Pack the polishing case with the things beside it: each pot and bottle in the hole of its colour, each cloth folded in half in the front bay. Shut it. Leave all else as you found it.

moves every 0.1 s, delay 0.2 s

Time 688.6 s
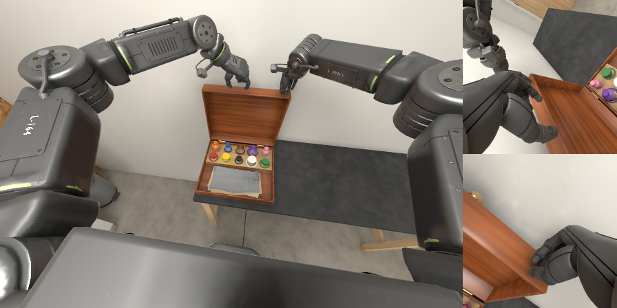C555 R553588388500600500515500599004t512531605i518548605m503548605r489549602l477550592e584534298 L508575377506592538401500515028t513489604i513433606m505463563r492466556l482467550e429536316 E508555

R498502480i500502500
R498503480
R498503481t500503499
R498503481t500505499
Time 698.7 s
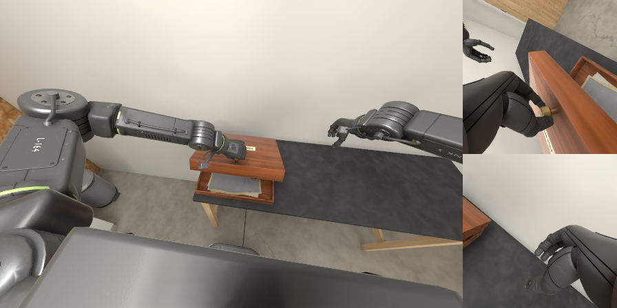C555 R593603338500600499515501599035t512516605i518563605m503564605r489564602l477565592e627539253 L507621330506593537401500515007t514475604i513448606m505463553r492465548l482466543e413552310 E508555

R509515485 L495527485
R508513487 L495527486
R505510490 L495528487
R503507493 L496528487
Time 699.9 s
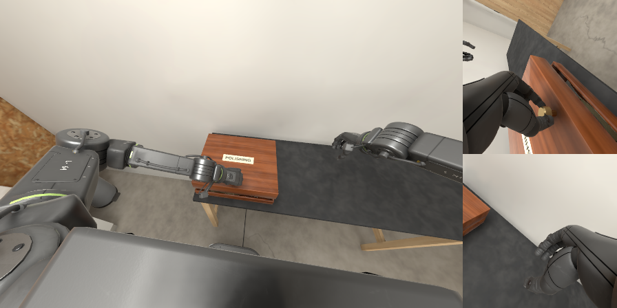C555 R598610331500600499514501599035t512516605i518563605m503564605r489564602l477565592e629543245 L505645317506593537401500515007t515475604i513448606m505463553r492465548l482466543e411573305 E508555

L498501502
hold
hold
hold
hold
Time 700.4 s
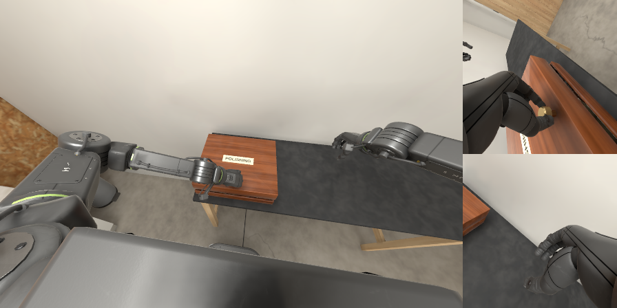C555 R598610331500600499514501599035t512516605i518563605m503564605r489564602l477565592e629543245 L505646317506593537401500515007t515475604i513448606m505462552r492464547l482465542e411575304 E508555

hold
R497500501
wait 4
L498500502
L498502502t499471487
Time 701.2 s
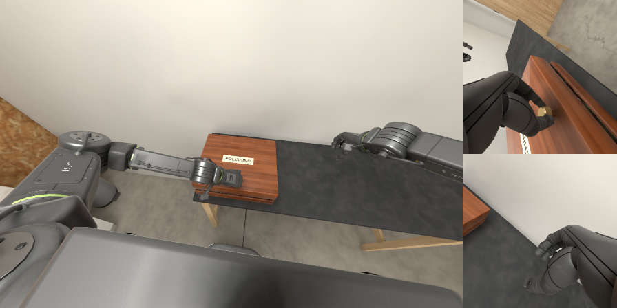C555 R597611331500600499515501599035t512516605i518563605m503564605r489564602l477565592e629543245 L505646317506593537401500515007t515475604i513448606m505462552r492464547l482465542e411575304 E508555

L498503501
L498504501e503500502
L498504500
L498504500
L499503500
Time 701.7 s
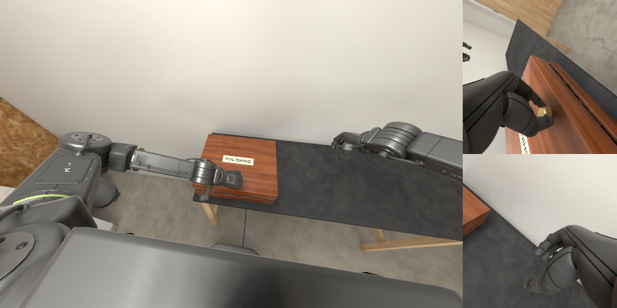C555 R597611331500600499514501599035t512516605i518563605m503564605r489564602l477565592e629543245 L505647316506593537401500515007t514475604i513448606m505462552r492464547l482465542e412575304 E508555

L499503500
L499503500
L498504500
L498504500
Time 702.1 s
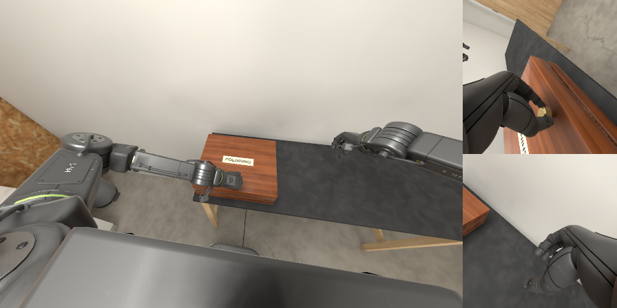C555 R597610331500600499515501599035t512516605i518563605m503564605r489564602l477565592e629543245 L505648315506593537401500515007t514475604i513448606m505462552r492464547l482465542e412576303 E508555

L498504500
L499503501
L499503501
L499503501
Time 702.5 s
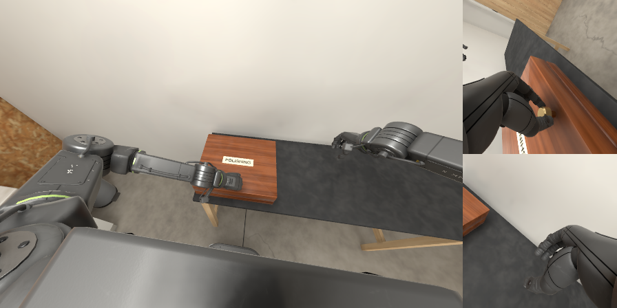C555 R597610331500600499514501599035t512516605i518563605m503564605r489564602l477565592e629543245 L505650315506593537401500515007t514475604i513448606m505462552r492464547l482465542e412577303 E508555

L498503501
L499503501
hold
L499502501
